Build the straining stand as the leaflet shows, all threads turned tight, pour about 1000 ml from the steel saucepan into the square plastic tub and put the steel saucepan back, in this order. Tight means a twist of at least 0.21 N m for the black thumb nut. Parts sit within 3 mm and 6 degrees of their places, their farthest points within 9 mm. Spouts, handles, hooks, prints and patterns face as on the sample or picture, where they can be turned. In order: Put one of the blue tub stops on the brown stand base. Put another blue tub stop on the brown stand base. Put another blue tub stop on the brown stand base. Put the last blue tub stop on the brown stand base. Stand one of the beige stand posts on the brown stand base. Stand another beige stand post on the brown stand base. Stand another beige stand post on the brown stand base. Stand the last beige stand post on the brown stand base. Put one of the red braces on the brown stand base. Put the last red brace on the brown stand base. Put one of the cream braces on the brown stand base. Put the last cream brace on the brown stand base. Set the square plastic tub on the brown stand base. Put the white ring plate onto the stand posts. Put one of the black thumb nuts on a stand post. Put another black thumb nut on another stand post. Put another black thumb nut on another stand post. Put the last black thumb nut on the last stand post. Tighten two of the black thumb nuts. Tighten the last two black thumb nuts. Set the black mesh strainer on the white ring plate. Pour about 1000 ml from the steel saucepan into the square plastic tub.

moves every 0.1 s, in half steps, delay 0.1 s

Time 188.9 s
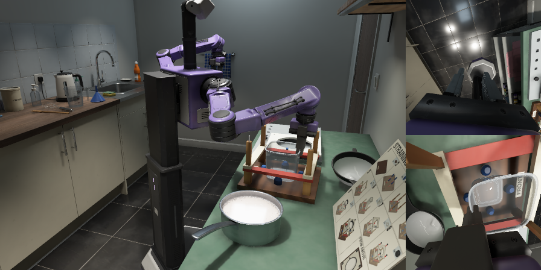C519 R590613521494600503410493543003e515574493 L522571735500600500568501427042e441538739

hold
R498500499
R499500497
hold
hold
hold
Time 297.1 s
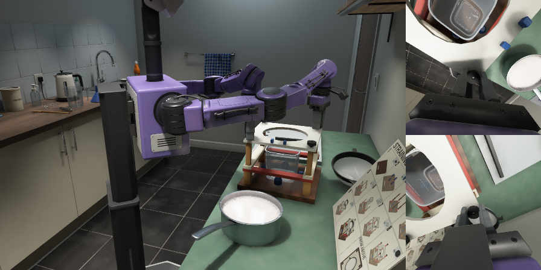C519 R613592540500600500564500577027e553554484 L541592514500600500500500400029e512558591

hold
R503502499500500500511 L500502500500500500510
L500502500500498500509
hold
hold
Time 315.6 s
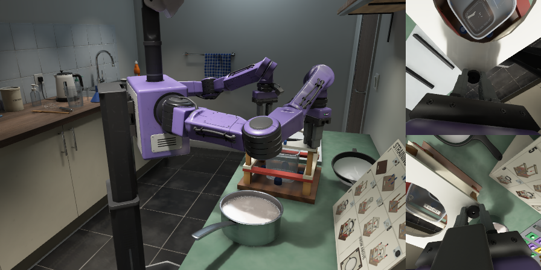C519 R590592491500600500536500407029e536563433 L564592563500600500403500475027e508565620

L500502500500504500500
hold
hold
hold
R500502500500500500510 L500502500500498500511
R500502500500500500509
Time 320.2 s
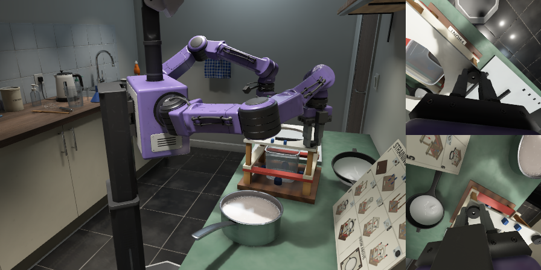C519 R590592491500600500401500483029e534550431 L564592563500600500492500600027e497518610

R500502500500638500500e503518499 L499504502500640500500e518546538
R500502500500638500500 L500504500500640500500
R500502500500640500500 L500504500500640500500e518552535
R500502500500640500500 L500504500499640502500
R500502500500640500500 L499504502499642502500e518554528
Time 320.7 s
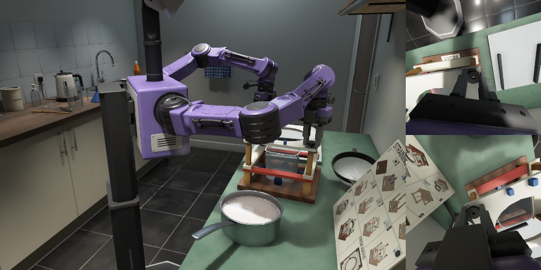C519 R590592491500600500430500572029e534553431 L564592563500600501578500563027e500527617

R500502500500640500500 L499504502499642502500
R500502500501640498500 L499504502500642500500e515554521
R500502500500640500500 L500504500500640500500
R500502500500638500500 L500504500500640500500e515556514
R502502501500638500500 L500502500499640502500
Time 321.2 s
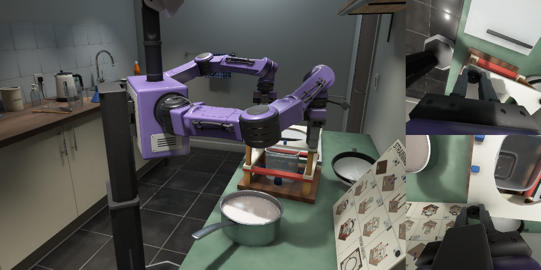C519 R590592491500600500512500599029e534555431 L564592563500600500598500478027e503537621

R502502501500638500500 L500502500499642502500e512556510
R502502501500640500500e505520503 L500502500499642502500
R500502500500640500500 L500502500500642500500
R500502500500640500500 L500502500500640500500e508552503
R500502500500640500500 L500502500500640500500
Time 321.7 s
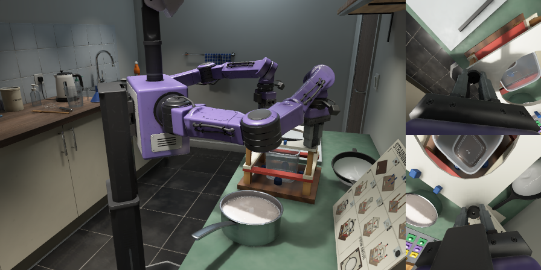C519 R590592491500600500589500545029e535558431 L564592563500600500535500406027e506547623

R500502500500640500500 L500502500500640500500e512556493
R500502500500640500500 L500502500500640500500
R500502500500640500500e504518505 L500502500500640500500e510556488
R500502500500638500500 L500502500500640500500
R500502500500640500500e504518505 L500502500500640500500e505554484
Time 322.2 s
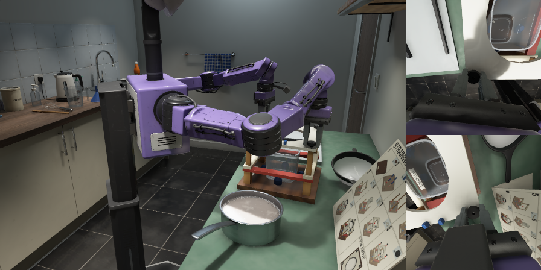C519 R590592491500600500581500442029e536561432 L564592563500600500433500426027e508557622

R500502500500616500500 L500502500500618500500
R500502500500574500500 L500502500500574500500
L500502500500534500500
hold
hold
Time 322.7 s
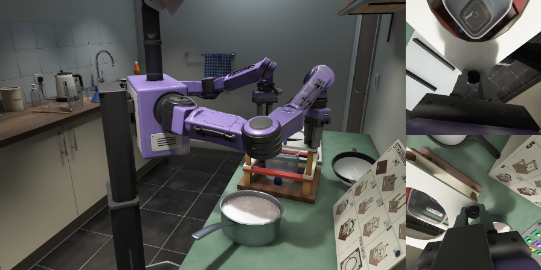C519 R590592491500600500532500405029e536563432 L564592563500600500402500479027e508565620

hold
R500502500500500500510 L500502500500498500511
R500502500500500500509
hold
hold
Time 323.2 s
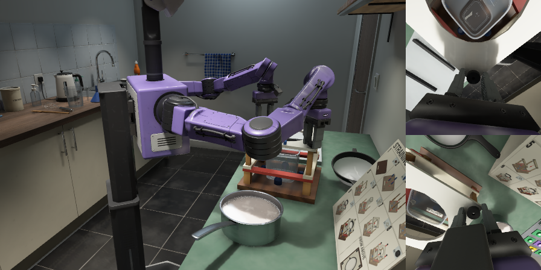C519 R590592491500600500532500405039e536563432 L564592563500600500402500479038e508565620

R499498502498492499500 L500500500500492500500
R499498502498456499500 L500500500500456500500
R499498502500412500500e500494500 L500498500500414500500e500470512
R500498500500378500500 L500498500500378500500
R500498500500364500500 L499498502500364500500e493454515
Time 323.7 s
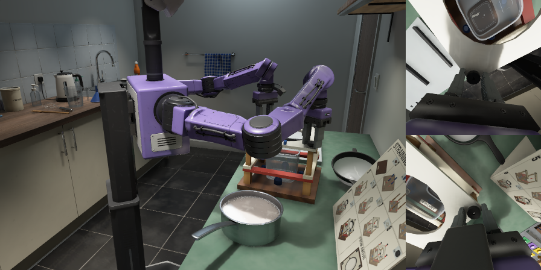C519 R590592491500600500557500418038e536563432 L564592563500600500412500453038e508563620

R500498500500362500500 L499498502500360500500
R500498500500362500500 L499498502500360500500e491450511
R500498500500362500500 L500498500500360500500
R500500500500360500500 L500498500500360500500e493454503
R500500500500360500500 L500500500500360500500
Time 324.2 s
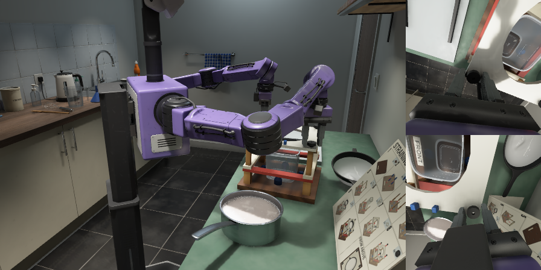C519 R590592491500600500600500501038e536560432 L564592563500600500491500400038e507552623

R498500499500360500500 L498500499500360500500
R500500500500362500500 L500500500500360500500e491452496
R500500500501362498500 L500498500500360500500
R500500500501360498500 L500498500500360500500
R500500500500360500500 L500500500500360500500e485448490
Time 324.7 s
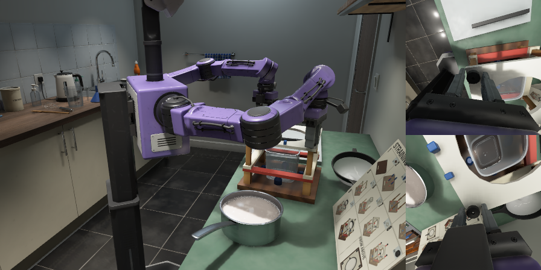C519 R590592491500600500554500584038e535556431 L564592563500600500578500438038e505542622

R498498499500360500500 L500500500500360500500
R499498502500362500500e500494500 L498500499500360500500e487458487
R500500500500362500500 L499498502500360500500
R500500500500360500500 L499498502500360500500
R500500500500360500500 L500500500500360500500e484454478
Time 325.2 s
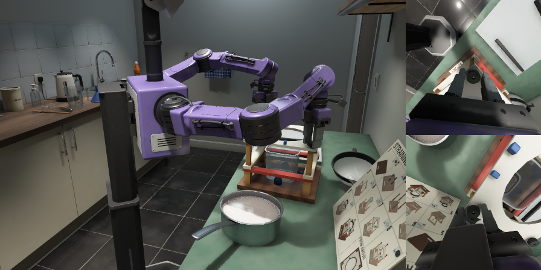C519 R590592491500600500460500592038e534554431 L564592563500600500595500532038e502532620

R500498500500360500500 L500500500500360500500
R498500499500362500500 L500500500500360500500
R500500500500360500500 L500498500500360500500e483456468
R500500500500360500500 L500498500500360500500
R500500500500368500500 L500498500500368500500
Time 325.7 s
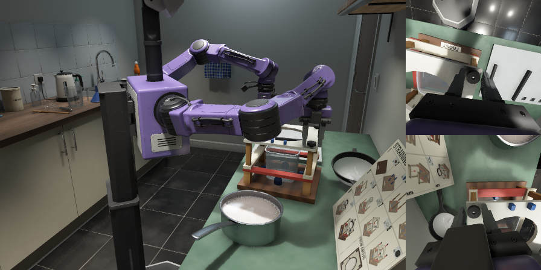C519 R590592491500600500401500517038e534551431 L564592563500600500525500597038e499522614

R499500502500404500500 L499500502500404500500e487474475
hold
hold
hold
R500498500
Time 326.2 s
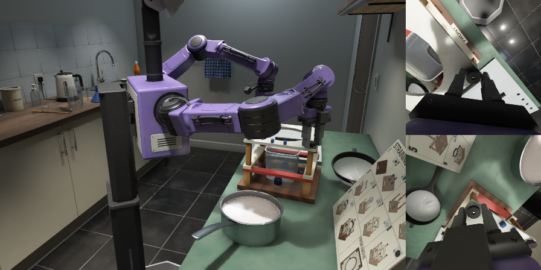C519 R590592491500600499406500465038e534550431 L564592563500600500473500596038e496517609

R500498500502500501462 L500500500500500500462
hold
R500500500
hold
R500500500500508500500 L500500500500508500500
R500500500500544500500e499510497 L500500500500544500500
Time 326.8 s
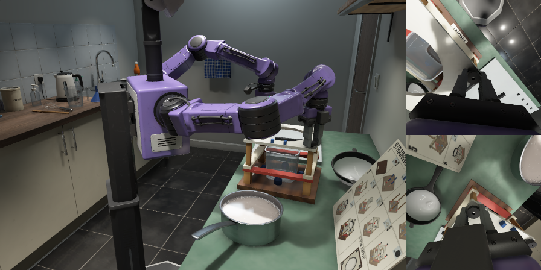C519 R590592491499600500406500465029e534550431 L564592563500600500473500596028e496517609

R500502500500586500500 L500500500500588500500
R500502500500620500500 L500502500500622500500e517538537
R500502500500636500500 L500502500500636500500
R500502500500640500500 L500502500500640500500
R500502500500640500500 L500502500500640500500e517548532
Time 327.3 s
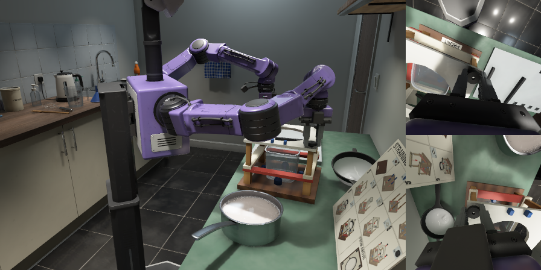C519 R590592491500600500402500521029e534551431 L564592563500600500530500596028e499522614

R500502500500638500500 L500502500500640500500
R500502500500638500500 L500502500500640500500
R500502500500640500500e503518499 L500502500499640502500e515552524
R500502500500640500500 L500502500499640502500
R500502500500640500500 L500502500499640502500e516556520
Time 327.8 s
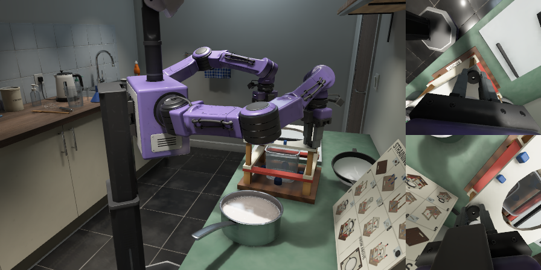C519 R590592491500600500463500593029e534553431 L564592563500600500596500527028e502531619

R500502500500640500500 L500502500500640500500
R500502500500640500500 L500502500500640500500e513554513
R500502500500640500500 L500502500500640500500
R500502500500638500500 L500502500500640500500e512554508
R500502500500638500500 L498502499500640500500
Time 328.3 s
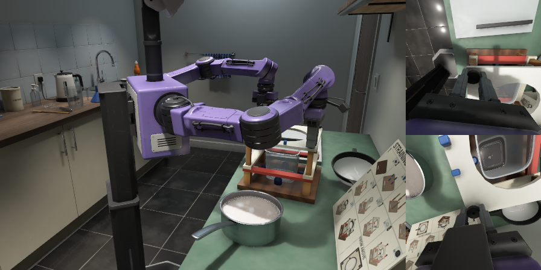C519 R590592491500600500558500582029e535556431 L564592563500600500575500434028e505542622

R500502500500640500500 L498502499500640500500e509552504
R500502500500640500500 L498502499500640500500
R500502500500640500500e507520504 L498502499500642500500e508554498
R500502500500640500500 L498502499500642500500e508556495
R500502500500640500500 L500502500500642500500
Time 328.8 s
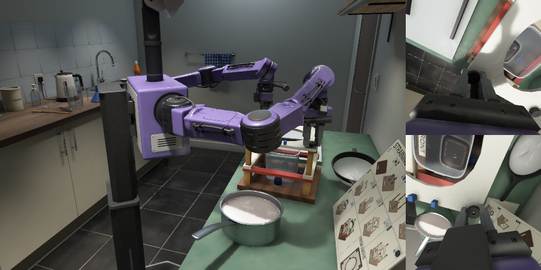C519 R590592491500600500600500507029e535559431 L564592563500600500496500400027e507552623

R500502500500640500500 L500502500500640500500e510556488
R500502500500638500500 L499502502500640500500
R500502500500632500500 L499502502500632500500e504554486
R500502500500596500500e504512505 L499502502500596500500
hold
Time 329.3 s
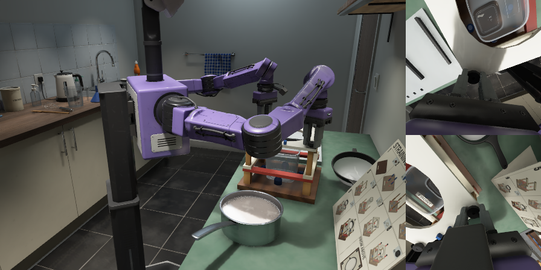C519 R590592491500600500553500415029e536562432 L564592563500600500410500457027e508563621

L499502502500518500500
hold
hold
hold
R499502502498500499510 L500502500500500500511
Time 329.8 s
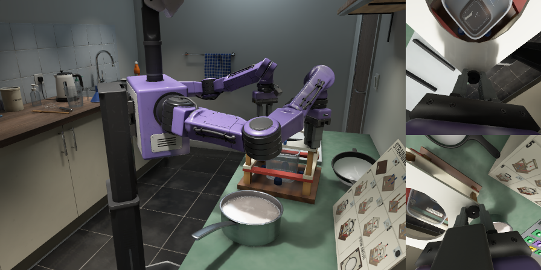C519 R590592491500600500532500405029e536564433 L564592563500600500402500479027e508566620

R499502502498500499509
hold
L500498500
R500498500500476500500 L498498499500476500500
R500498500500434500500 L498498499500434500500
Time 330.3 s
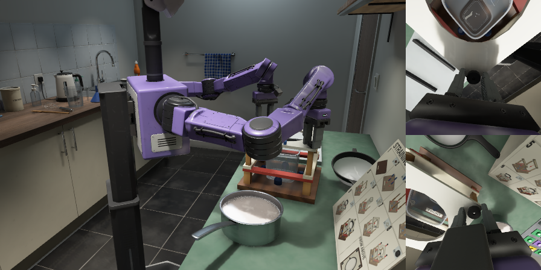C519 R590593491500600500532499405038e536564433 L564593563500600500402500479038e508566620

R500498500500392500500e500490500 L500498500500392500500e496456514
R500498500500370500500 L499498502500368500500
R500498500500362500500 L499498502500362500500e495450511
R500498500500362500500 L500498500500360500500
R500498500500360500500 L500498500500360500500e490452508
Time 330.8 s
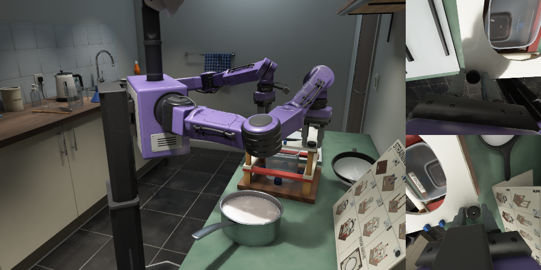C519 R590592491500600500589500454038e536562432 L564592563500600500444500417038e508558622

R500500500500360500500 L500500500500360500500
R500500500500360500500 L499500502500360500500e492454502
R500498500500362500500 L500498500500360500500
R500500500500362500500 L500498500498360499500
R499500502500362500500 L500500500498360499500e491452496
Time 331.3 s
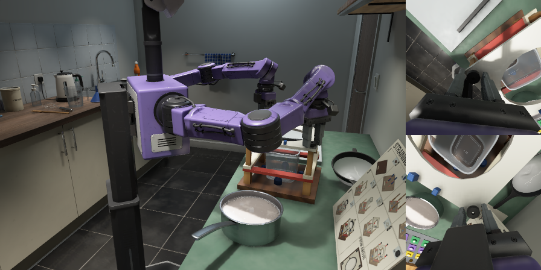C519 R590592491500600500587500548038e535558431 L564592563500600500539501408038e506547623

R500500500500360500500 L500500500498360499500
R500498500500360500500 L499500502500360500500e489454491
R500500500500360500500 L500498500500360500500
R500500500501360498500 L500498500500360500500e486452484
R497500501501362498500 L500498500500360500500
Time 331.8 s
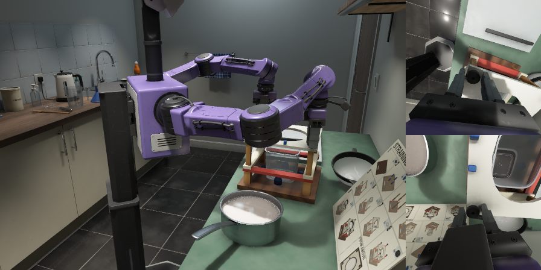C519 R590592491500600500508500600038e535555431 L564592563500600500598500483038e503537622

R498500499500362500500 L500500500500360500500e486456481
R499498502500362500500 L500500500500360500500
R500498500500360500500 L500500500500360500500
R500500500500360500500e500494500 L499500502500360500500e482454472
R498500499500360500500 L499498502500360500500
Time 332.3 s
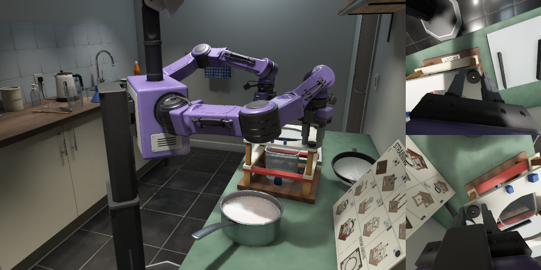C519 R590592491500600500421500562038e534552431 L564592563500600501568500573038e500527617

R500500500500360500500 L497498501500360500500e483460470
R500500500500360500500 L500498500500360500500
R500500500500384500500 L500500500498384499500
R500500500500426500500 L500500500498426499500
hold
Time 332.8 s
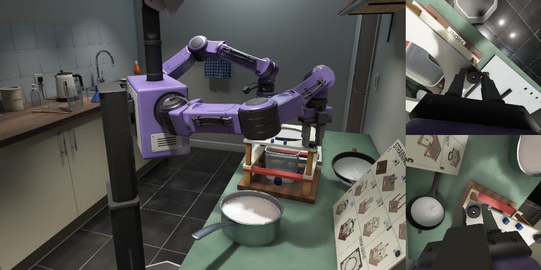C519 R590592491500600500404500473038e534550431 L564592563500600500481500598038e497518610

hold
hold
hold
R499498502500500500462 L500500500500502500462
hold
